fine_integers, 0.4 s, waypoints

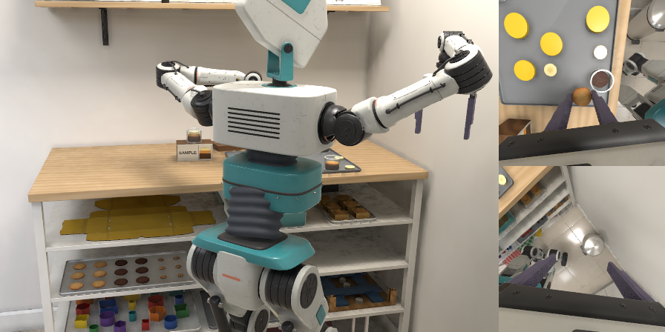R 340 -399 234, 0 0 -100, 0 -100 0, 128. L 347 267 79, 0 0 -100, -56 -83 0, 47. Base. Camera -1274 -777 560, 81 53 -27, 55 -84 1
33964,-39904,23407,31406,-6,3,12800,34693,26726,7924,30034,-9168,-29,4726,0,0,0

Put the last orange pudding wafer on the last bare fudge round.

33952,-40007,23492,31416,-5,3,12800,34172,23512,8324,29994,-9160,27,4230,-50,1,0
